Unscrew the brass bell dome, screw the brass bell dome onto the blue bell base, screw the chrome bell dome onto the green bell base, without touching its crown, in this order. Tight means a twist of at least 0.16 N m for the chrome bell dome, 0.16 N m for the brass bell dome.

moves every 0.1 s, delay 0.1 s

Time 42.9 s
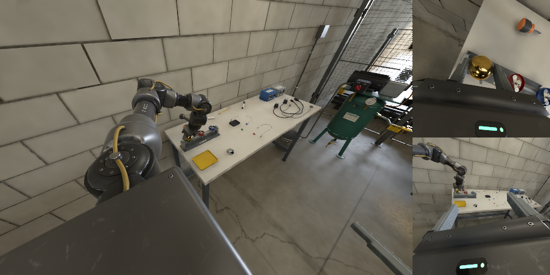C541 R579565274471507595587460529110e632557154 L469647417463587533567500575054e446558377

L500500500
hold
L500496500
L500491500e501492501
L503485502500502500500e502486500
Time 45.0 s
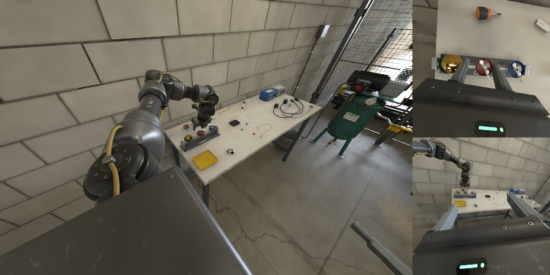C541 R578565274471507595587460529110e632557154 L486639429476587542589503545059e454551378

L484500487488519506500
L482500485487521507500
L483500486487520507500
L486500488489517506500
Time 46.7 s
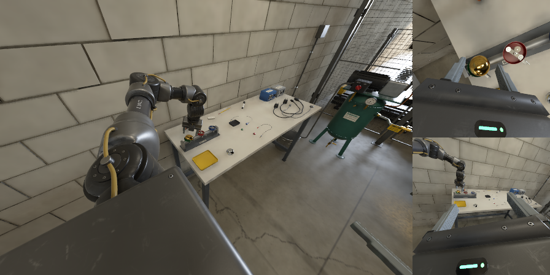C541 R578565274471507595587460529110e632557154 L473644420478594526597523498068e442553376

L496513498
L497509498
L498506498
L500503499
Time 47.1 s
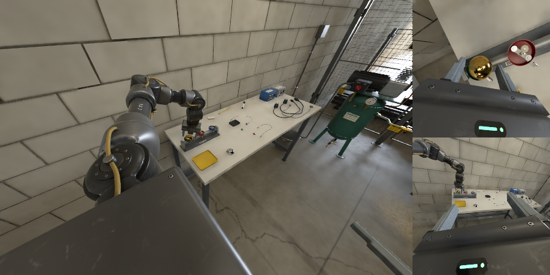C541 R579565274471507595587460529110e632557154 L472649420478594526597523498068e441555376

hold
hold
L500500499500500500481
hold
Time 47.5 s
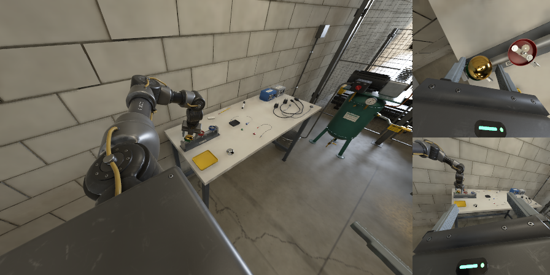C541 R579565274471507595587460529110e632557154 L472650419478594526597523498068e441555376

hold
hold
hold
L500500500500500500493
L500500500500500500504
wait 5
L500495500
L500489500
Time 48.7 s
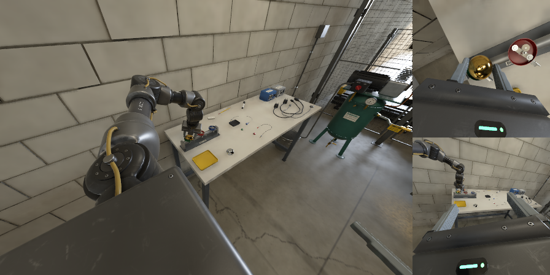C541 R578565274471507595587460529110e632557154 L472650419478594526597523498054e441555376

L501480501503500497500
L504475502507499495500
L515477510511494493500e495492498
L528484520513488492500
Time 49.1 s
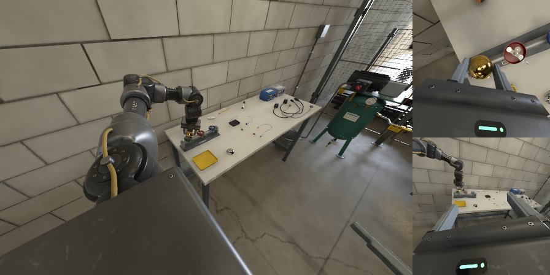C541 R579565274471507595587460529110e632557154 L473642420482593532598519500054e437553374

L537491526513485492500
L540496528512484492500
L540498528511483493500
L538499527508483494500
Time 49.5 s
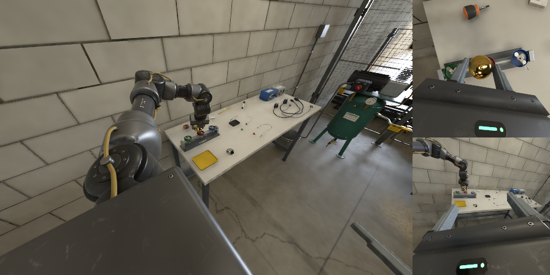C541 R578565274471507595587460529110e632557154 L487638430484589544597506523054e446551376

L538501527505483497500
L538503527502483499500
L534506522501485500500
L526507516501487500500
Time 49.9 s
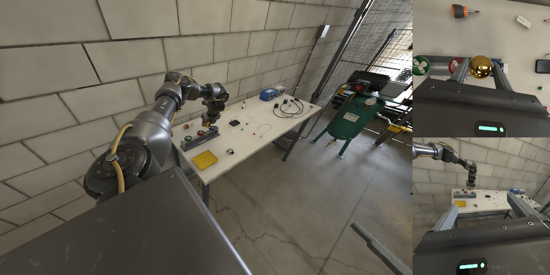C541 R579565274471507595587460529110e633557154 L503639441477587544589500546054e471553378

L515508509500491500500
L508507505500494500500
L503505503500497500500
L502503502
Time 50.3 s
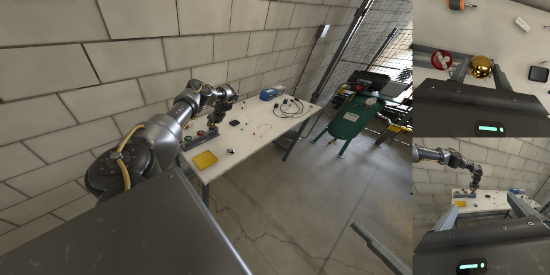C541 R579565274471507595587460529110e632557154 L509642445472587541583500556054e489559375

hold
hold
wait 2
L500500500
L500502500
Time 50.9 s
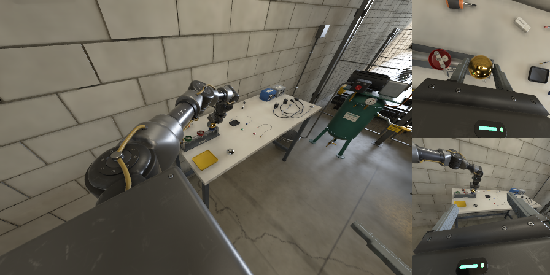C541 R579565274471507595587460529110e632557154 L509643445472587541583500556054e491560375

L500506500
L499508499
L499508499
L500507500
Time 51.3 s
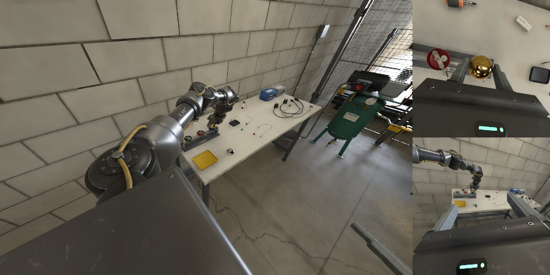C541 R579565274471507595587460529110e632557154 L509645445472587541583500556054e492562375

L500506500
L500504500
L500503500
L500503500501505500500
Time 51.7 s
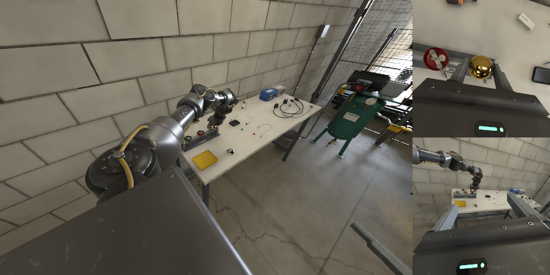C541 R578565274471507595587460529110e632557154 L509647445472587541583500556054e492564374

L500502500500514500500e475490507
L501502501500524500500
L501502500499532500500
L501502500499536500500
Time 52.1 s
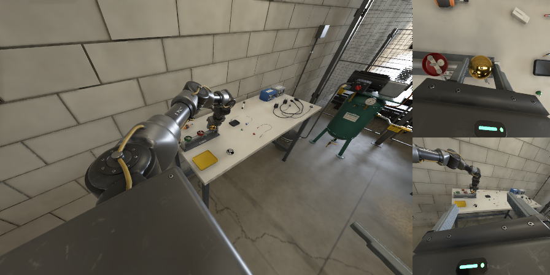C541 R578565275471507595587460529110e632557155 L509648446479586546591500541054e484561377

L501502500499538500500
L501502500500538500500
L502502499500538500500
L502502499500538500500
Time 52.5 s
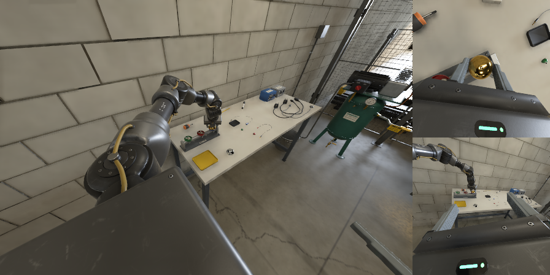C541 R579565275471507595587460529110e632557154 L510648446505586550600500491054e464557379

L502502499499538501500
L502502499499538501500
L501502499500538501500e485509497
L501502498500538500500
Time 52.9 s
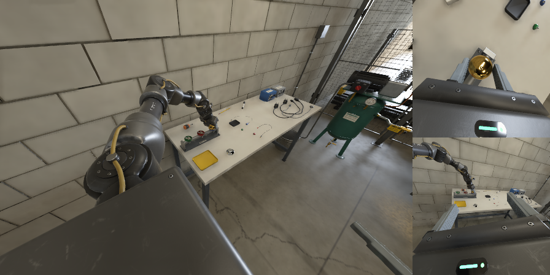C541 R579565275471507595587460529110e633557154 L511648446529586541582500443054e453557378

L501502498500538500500
L501502498500536501500
L501502498501531501500e518509503
L501501498501521501500
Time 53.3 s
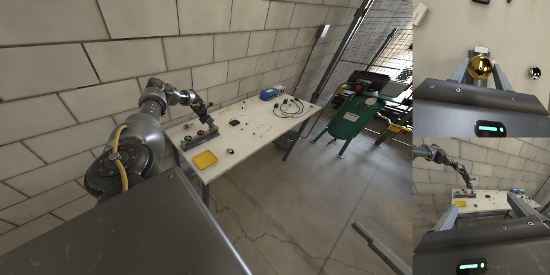C541 R579565274471507595587460529110e633557154 L511647445546586521543499410054e453559378

L500499499501510500500
L500498499
L500498499500501500500
hold
